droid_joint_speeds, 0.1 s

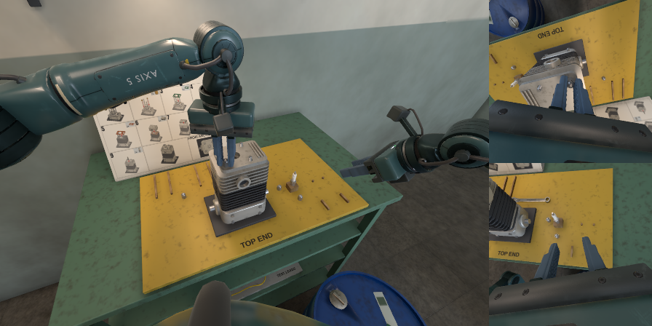R joints 76 89 -81 124 -98 44 7, 450 -315 169, 58 33 -74, 50 -87 0, 40. L joints 95 11 -81 85 -85 100 -118, 449 -12 230, 0 1 -100, 24 97 0, 12. Torso joints 377. Base. Head -7 41. Camera 113 -10 513, 75 -9 -66, -12 -99 0

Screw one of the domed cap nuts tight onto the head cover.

[0.00, 0.00, 0.00, 0.00, 0.00, 0.00, 0.00, 0.64, -0.01, 0.00, 0.01, -0.01, 0.00, 0.01, -0.45, 0.94, 0.000, 0.000, 0.000, 0.00, 0.00, 0.00]
